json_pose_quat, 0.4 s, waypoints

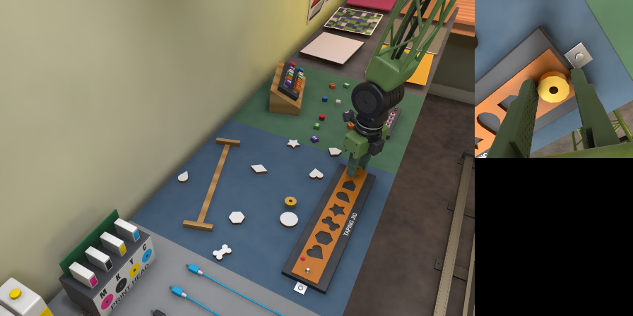R 551 -165 24, 0 0 -100, -40 -92 0, 36. Base. Camera 449 649 753, 37 -65 -67, -87 -50 -1
{"arm": {"position": [0.551, -0.165, 0.024], "rotation": [0.000, 0.979, -0.206, 0.002], "gripper": 0.036}, "base": [0.000, 0.000, 0.000]}

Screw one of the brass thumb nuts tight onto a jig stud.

{"arm": {"position": [0.551, -0.165, 0.025], "rotation": [-0.001, 0.993, 0.119, 0.002]}, "base": [0.001, 0.000, 0.000]}
